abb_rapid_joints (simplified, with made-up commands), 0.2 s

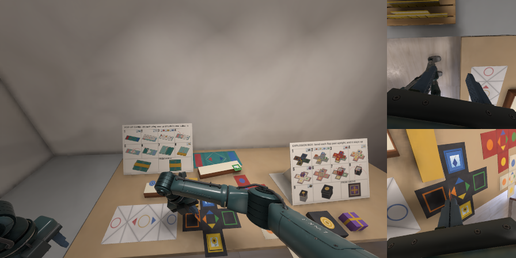R joints 54 0 -81 73 44 -115 70, 414 -30 868, 0 -48 -88, -1 -88 48, 0. L joints 84 97 -109 131 -106 71 112, 271 382 942, 0 -1 -100, 96 -26 0, 65. Torso joints 480. Base. Camera 119 -5 1432, 86 -6 -50, -6 -100 0
T_ROB_R: MoveAbsJ [54.4,-0.1,-81.1,73.1,43.9,-114.5,70.2], v10, fine, tool0;
T_ROB_R: g_MoveTo 0.1;
T_ROB_L: MoveAbsJ [84.5,96.5,-108.6,131.1,-105.6,71.2,111.7], v10, fine, tool0;
T_ROB_L: g_MoveTo 64.9;
Set_torso [479.5];
Set_base [0.0,0.0,0.0];

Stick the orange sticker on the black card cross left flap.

T_ROB_R: MoveAbsJ [54.4,0.0,-81.2,73.3,43.9,-114.4,70.0], v10, fine, tool0;
T_ROB_R: g_MoveTo 0.3;
T_ROB_L: MoveAbsJ [84.5,96.6,-108.6,131.1,-105.6,71.3,111.6], v10, fine, tool0;
Set_base [0.0,-0.1,0.0];
